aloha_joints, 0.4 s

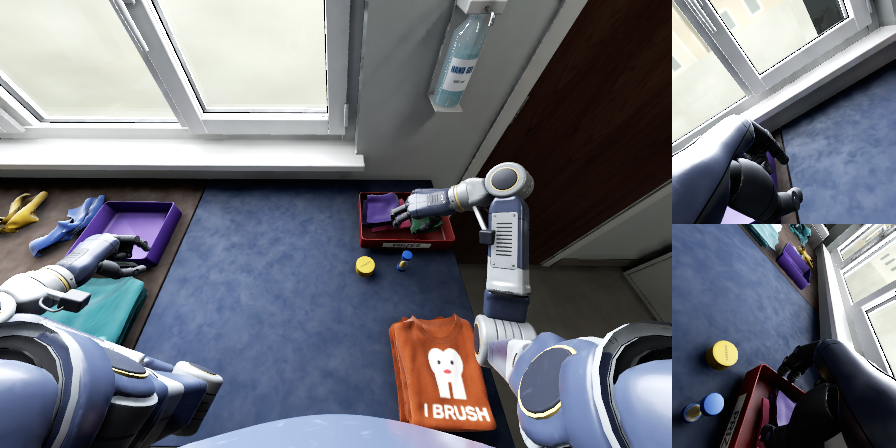R joints 41 32 -30 93 62 -103 -74, 472 -197 170, 19 8 -98, 12 99 11, 58, tips 15 11 125, 24 83 125, 7 83 125, -10 40 66, -21 39 60. L joints 67 15 2 109 56 -99 -46, 361 442 197, 34 -15 -93, -94 0 -34, 17, tips 15 -24 124, 15 -70 125, 6 -43 74, -10 -41 66, -22 -40 59. Torso joints 598. Base. Head 0 54. Camera 105 0 689, 58 0 -81, 0 -100 0
[1.177, 0.268, 0.043, 1.902, 0.984, -1.732, -0.799, 0.18, 0.015, -0.024, 0.124, 0.015, -0.070, 0.125, 0.006, -0.043, 0.074, -0.010, -0.041, 0.066, -0.022, -0.040, 0.059, 0.713, 0.562, -0.528, 1.631, 1.086, -1.794, -1.289, 0.60, 0.015, 0.011, 0.125, 0.024, 0.083, 0.125, 0.007, 0.083, 0.125, -0.010, 0.040, 0.066, -0.021, 0.039, 0.060, 0.598, 0.000, 0.000, 0.000, 0.000, 0.948]

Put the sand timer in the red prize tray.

[1.177, 0.268, 0.043, 1.902, 0.984, -1.732, -0.799, 0.18, 0.015, -0.023, 0.124, 0.015, -0.069, 0.125, 0.006, -0.043, 0.074, -0.010, -0.041, 0.066, -0.021, -0.040, 0.060, 0.736, 0.530, -0.565, 1.657, 1.034, -1.865, -1.293, 0.55, 0.015, 0.011, 0.125, 0.025, 0.082, 0.125, 0.006, 0.081, 0.125, -0.010, 0.040, 0.065, -0.021, 0.039, 0.060, 0.598, 0.000, 0.000, 0.000, 0.000, 0.948]
